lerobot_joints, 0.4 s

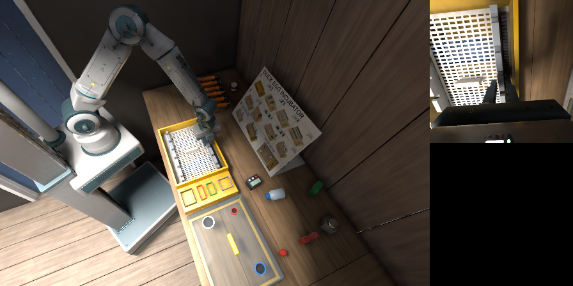R joints 18 40 -32 115 36 35 41, 396 -313 73, 0 0 -100, 91 -42 0, 19. Torso joints 545. Base. Camera 24 -708 881, 40 38 -83, 69 -73 0
{"j1.pos": 17.8, "j2.pos": 40.0, "j3.pos": -31.6, "j4.pos": 114.8, "j5.pos": 35.9, "j6.pos": 34.7, "j7.pos": 41.1, "grip.pos": 18, "t1.pos": 544.8, "forward.pos": 0.0, "left.pos": 0.0, "turn_left.pos": 0.0}

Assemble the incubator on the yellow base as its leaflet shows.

{"j1.pos": 8.7, "j2.pos": 36.1, "j3.pos": -32.6, "j4.pos": 113.7, "j5.pos": 30.6, "j6.pos": 38.5, "j7.pos": 44.7, "grip.pos": 30, "t1.pos": 544.7, "forward.pos": 0.0, "left.pos": 0.0, "turn_left.pos": 0.0}
